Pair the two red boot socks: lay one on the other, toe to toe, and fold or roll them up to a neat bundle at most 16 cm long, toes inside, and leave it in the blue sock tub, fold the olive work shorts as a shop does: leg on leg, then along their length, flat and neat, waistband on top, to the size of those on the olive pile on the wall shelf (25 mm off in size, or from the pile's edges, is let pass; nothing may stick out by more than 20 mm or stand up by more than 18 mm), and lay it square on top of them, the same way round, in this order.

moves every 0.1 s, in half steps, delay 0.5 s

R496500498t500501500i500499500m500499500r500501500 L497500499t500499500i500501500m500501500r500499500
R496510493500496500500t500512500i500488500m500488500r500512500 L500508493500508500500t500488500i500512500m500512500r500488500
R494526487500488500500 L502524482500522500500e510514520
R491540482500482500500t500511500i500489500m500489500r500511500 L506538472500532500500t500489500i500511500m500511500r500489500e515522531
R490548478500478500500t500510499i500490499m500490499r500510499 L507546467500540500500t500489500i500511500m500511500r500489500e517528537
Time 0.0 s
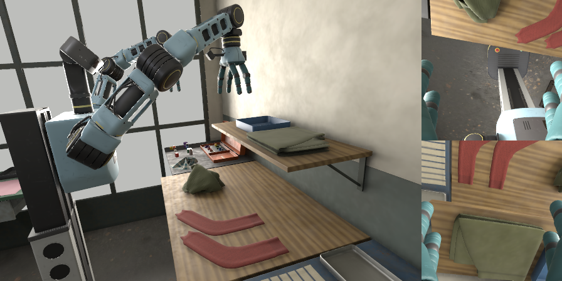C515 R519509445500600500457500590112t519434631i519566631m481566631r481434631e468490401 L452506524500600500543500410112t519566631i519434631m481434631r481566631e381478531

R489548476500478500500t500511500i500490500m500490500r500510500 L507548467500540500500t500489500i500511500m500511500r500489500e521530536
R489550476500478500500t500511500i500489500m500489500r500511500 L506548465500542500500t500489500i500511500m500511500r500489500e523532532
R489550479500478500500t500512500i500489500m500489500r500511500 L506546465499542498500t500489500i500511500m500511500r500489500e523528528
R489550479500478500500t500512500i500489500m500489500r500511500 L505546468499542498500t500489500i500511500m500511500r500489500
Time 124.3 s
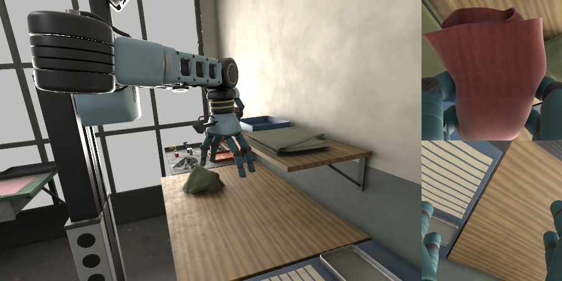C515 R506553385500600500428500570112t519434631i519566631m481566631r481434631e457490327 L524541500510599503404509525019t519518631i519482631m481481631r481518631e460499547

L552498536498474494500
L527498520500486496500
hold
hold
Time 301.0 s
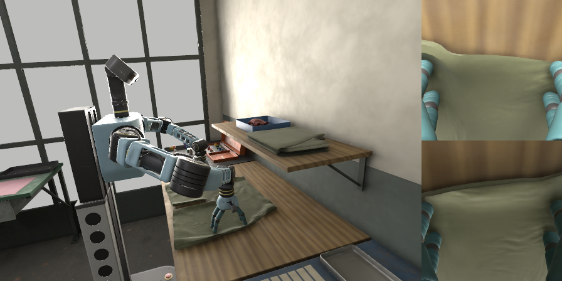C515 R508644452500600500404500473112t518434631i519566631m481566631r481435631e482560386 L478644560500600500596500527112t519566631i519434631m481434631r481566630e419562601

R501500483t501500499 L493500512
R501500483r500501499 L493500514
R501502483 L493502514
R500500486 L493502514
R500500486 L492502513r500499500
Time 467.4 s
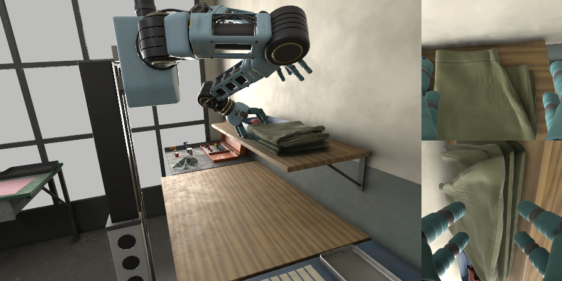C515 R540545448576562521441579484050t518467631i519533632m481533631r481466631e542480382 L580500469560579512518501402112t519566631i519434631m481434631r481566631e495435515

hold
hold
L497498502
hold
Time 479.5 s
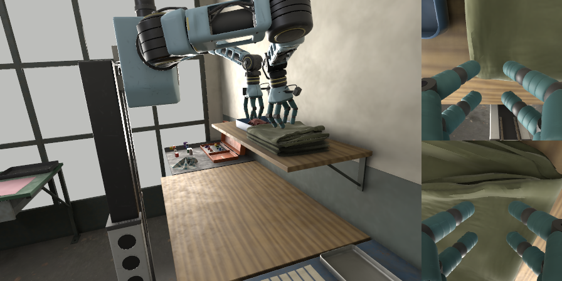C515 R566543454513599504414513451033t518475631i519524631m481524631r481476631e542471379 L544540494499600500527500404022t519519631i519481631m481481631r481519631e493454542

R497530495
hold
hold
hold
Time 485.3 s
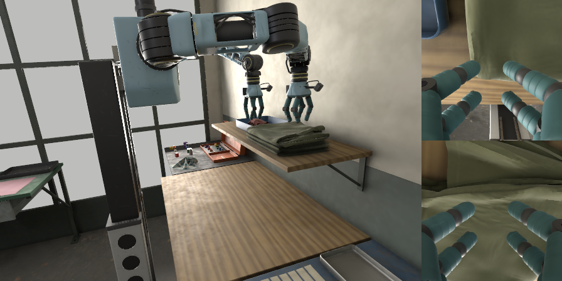C515 R581541461500600500415500447032t518476631i519524631m481524631r481476631e542474395 L544540494499600500527500404022t519519631i519481631m481481631r481519631e493454542

L476500492 B512500500
L470500491 B514500500
L465498490 B515500500
L462498489 B514500500
L462498489 B513500500
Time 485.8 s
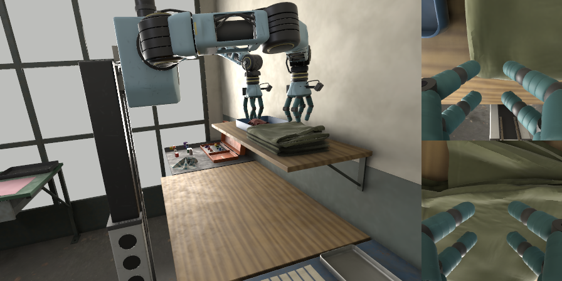C515 R581540461500600500415500447032t518476631i519524631m481524631r481476631e543474396 L544540494499600500527500404022t519519631i519481631m481481631r481519631e494454542

L466498491 B511500500
L473498491 B509500500
L482500495 B506500500
hold
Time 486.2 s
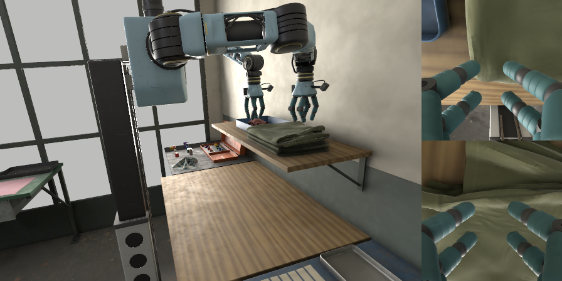C515 R587541463500600500415500447032t518476631i519524631m481524631r481476631e548474397 L545541495499600500527500404022t519519631i519481631m481481631r481519631e498453545

hold
L494498499
hold
hold
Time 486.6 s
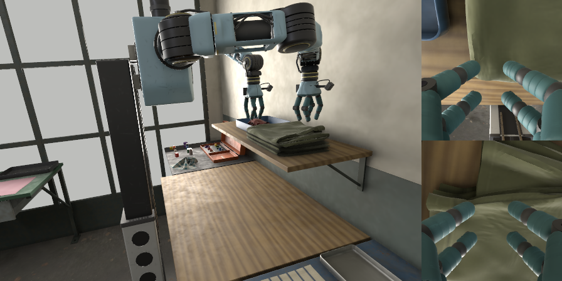C515 R592541464500600500415500447032t518476631i519524631m481524631r481476631e553474398 L545540495499600500527500404022t519519631i519481631m481481631r481519631e501452547

hold
R500500500t500498500i500502500m500502500r500498500 L501500497
R503504508t500494500i500506500m500506500r500494500 L501504487
R506508517 L504508473
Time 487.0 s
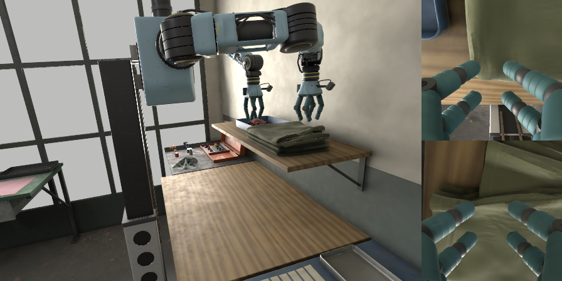C515 R592540464500600500415500447032t518476631i519524631m481524631r481476631e553474398 L544541494499600500527500404022t519519631i519481631m481481631r481519631e501452548

R509512525r500496500 L506512465
R514514529 L508514461
R514516529 L508514461501500497500
R514516529 L511514462
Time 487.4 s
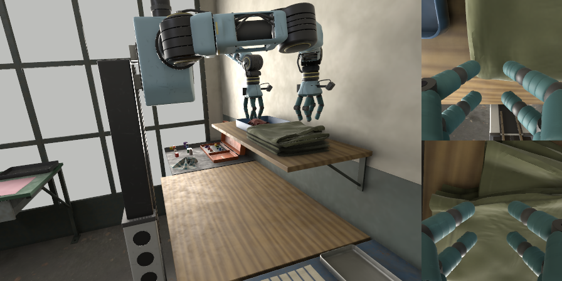C515 R592541464500600500415500447032t518476631i519524631m481524631r481475631e553474398 L544541494499600500527500404022t519519631i519481631m481481631r481519631e501452548

R513516527 L509514463
R510518522 L508516464
R506524513 L505524471
R500530504 L502530477
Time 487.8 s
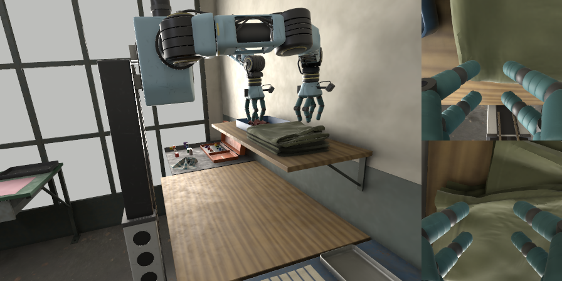C515 R594542467500600500415500447043t518470631i519529631m481530631r481470631e553476404 L546542490499600500527500404022t519519631i519481631m481481631r481519631e505453544

R499534498 L501538483
R498534497 L501538487
R498524497 L499526491
L498514497
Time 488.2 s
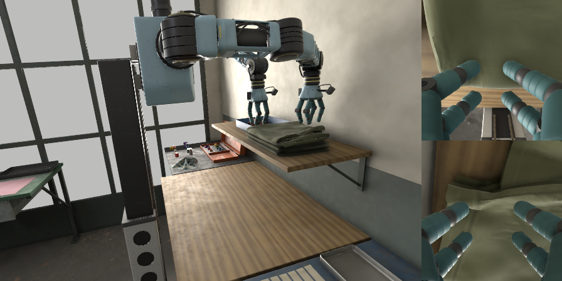C515 R597545472499600500415499447043t518470631i519530631m481530631r481470631e550479412 L548545484500600500527500404022t519519631i519481631m481481631r481519631e509454539

R495504496500498500500
hold
hold
hold
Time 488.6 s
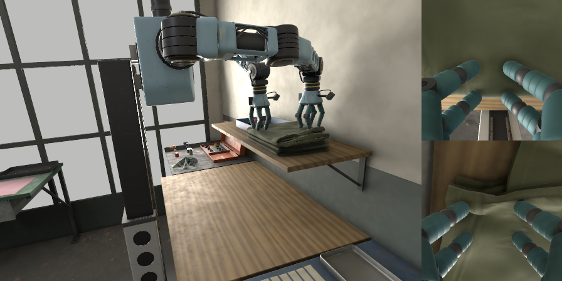C515 R598551473500600500415500447043t518470631i519530631m481530631r481470631e549482415 L548551481500600500527500404022t519519631i519481631m481481631r481519631e512457536

L499500498
Lm500500501r500501501
hold
hold
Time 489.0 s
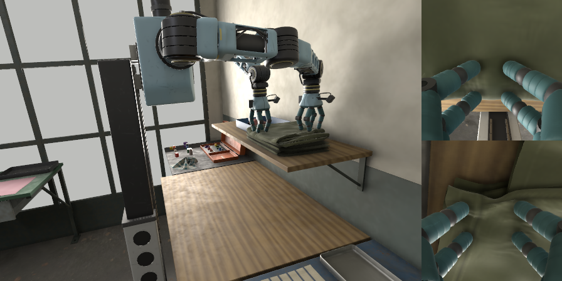C515 R598553473500600500416500446043t518470631i519530631m481530631r481470631e549483415 L548552480500600500527500404021t519519631i519481631m481481631r481519631e512458535

hold
R495498496
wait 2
Lm500499500
hold
Lr500501500
hold
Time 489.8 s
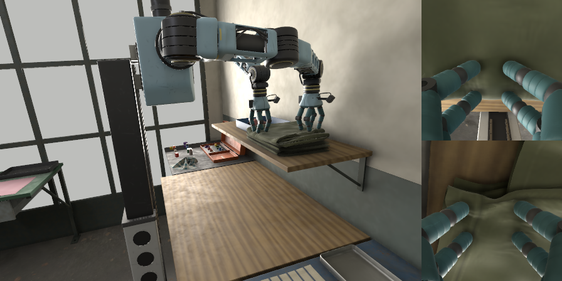C515 R598553473500600500416500446043t518470631i519530631m481530631r481470631e549483415 L549552480500600500527500404021t519519631i519481631m481481631r481519631e512458535

R496502498 L497502499
R496506498 L497506499
R496512498 L497510499
R496512498 L499510498m500500499
R498514497 L499510498
R498512497 L497508499
R498510497 Lm500499500r500500499
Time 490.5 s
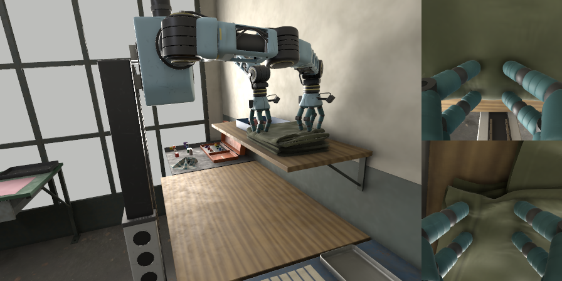C515 R597553473500600500416500446043t518470631i519530631m481530631r481470631e549483414 L549552480500600500527500404021t519519631i519481631m481481631r481519631e512458535

Rt501500501m500501501 L497506499t500501501i500499501
R499508498i500501501r500499500 L499508498
R499510498i500502501 Lm500498501
L499508498
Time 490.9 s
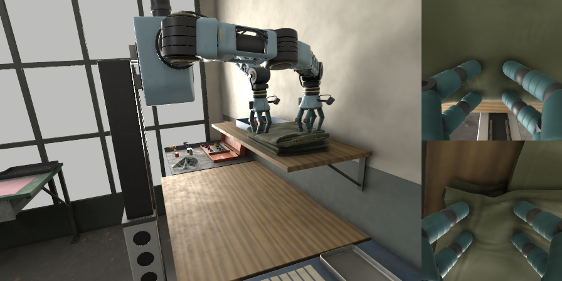C515 R597555473500600500416500446043t518470631i519529631m481530631r481470631e549484415 L549554480500600500527500404021t519518631i519481631m481481630r481519631e513459535

Lm500498502r500500501
Rm500502501
R499510498 Lt500502501i500498501
Ri500503501 L499510498
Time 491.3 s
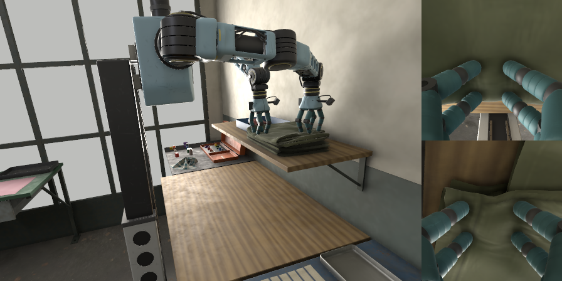C515 R597555473499600500416499446043t519470631i519529631m481529631r481470631e549484415 L548554480500600500527500404021t519518631i519482631m481482630r481519630e513460535

Rt499500500 Lt500502500m500497501
Lt500503500
Rm500503501r500499501 L498508501m500497501
Rt500499499
hold
Ri500504501 Lt500503501
Lr500501500
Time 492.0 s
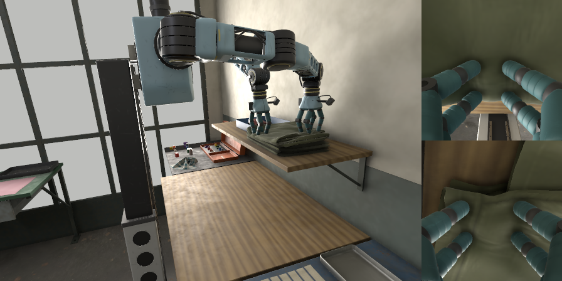C515 R597555473499600500416499446043t519470632i519529631m481529631r481470631e548484416 L548554480501600500527500404021t519518631i519481631m481482631r481519631e513460535

L499510498
R499512498m500504501r500498500 Lm500497500
L499508498i500497501
R499510498t500500501i500504501
hold
L500510500t500503502
Rm500504501
Ri500504501
Ri500505501 Lt500504501i500497501
hold
Rm500505501
